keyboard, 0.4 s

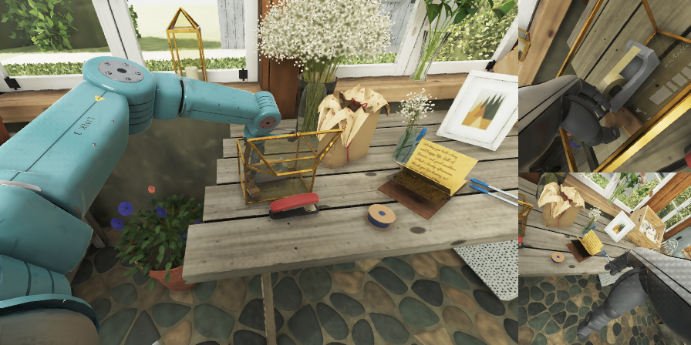R 312 87 112, 0 100 0, 60 0 80, 96, tips 15 -12 123, 21 106 124, 4 106 125. L -25 422 536, -15 95 -27, 20 -24 -95, 33, tips 14 -22 124, 22 -72 126, 4 -69 125. Camera 1266, 0 62 78, 100 0 0

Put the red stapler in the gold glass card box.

L> r9 s2 z6 thumb 0 -1 0 index -1 1 0
